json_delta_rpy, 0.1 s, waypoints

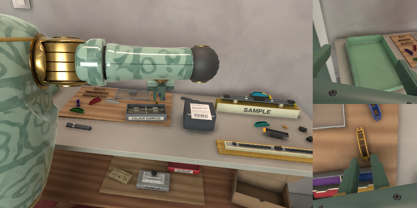R 463 -490 64, 36 2 -93, 6 -100 0, 21. L 386 337 334, 77 -48 -41, -55 -83 -6, 110. Base. Camera -412 -395 522, 87 -9 -49, -8 -100 4

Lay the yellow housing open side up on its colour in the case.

{"right": {"position": {"x": 3.4, "y": 0.7, "z": -20.5}, "rotation": {"roll": 0.1, "pitch": -0.3, "yaw": -0.2}}, "left": {"position": {"x": 0.3, "y": -0.2, "z": 0.1}}, "base": {"forward": 0.0, "left": 0.1, "turn_left": 0.0}}
